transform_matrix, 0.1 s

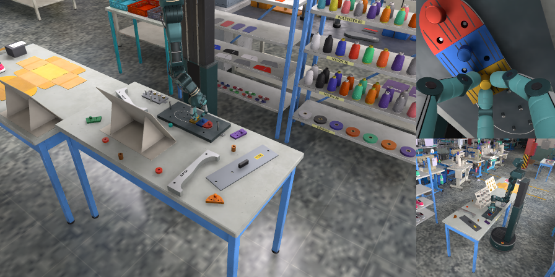R 204 288 49, 2 -4 -100, 57 -82 4, 13, tips 0 -16 152, 13 8 152, -12 7 153. Base. Camera 1379 1458 1204, -58 -53 -62, -67 74 -1
matrix: 0.822 0.569 0.018 0.204 0.569 -0.821 -0.039 0.288 -0.007 0.042 -0.999 0.049; gripper: 0.013; thumb: 0.000 -0.016 0.152; index: 0.013 0.008 0.152; middle: -0.012 0.007 0.153
base: 0.000 0.000 0.000

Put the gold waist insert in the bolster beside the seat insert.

matrix: 0.822 0.569 0.018 0.204 0.569 -0.821 -0.039 0.288 -0.007 0.042 -0.999 0.054; gripper: 0.021; thumb: 0.000 -0.021 0.151; index: 0.017 0.010 0.152; middle: -0.017 0.010 0.152
